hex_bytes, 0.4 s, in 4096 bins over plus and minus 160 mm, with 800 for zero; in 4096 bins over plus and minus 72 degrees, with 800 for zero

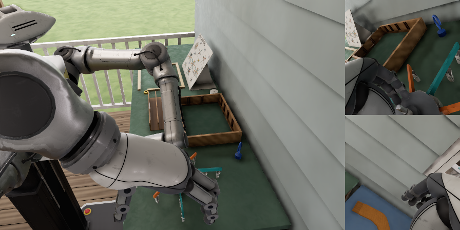R -27 305 196, 0 100 0, 100 0 10, 104, tips 9 -10 133, 25 112 135, 7 113 135, -11 113 131. L -13 729 641, 1 100 2, -42 2 -91, 40, tips 14 -22 134, 26 -78 136, 7 -79 136, -11 -43 71. Base. Camera 852, -2 59 80, 100 4 0

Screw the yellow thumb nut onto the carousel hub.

8008008008008008000008008008008008008008008008008008008006866225CB8027FF7569C8800800800800800800800800800800800800800800800
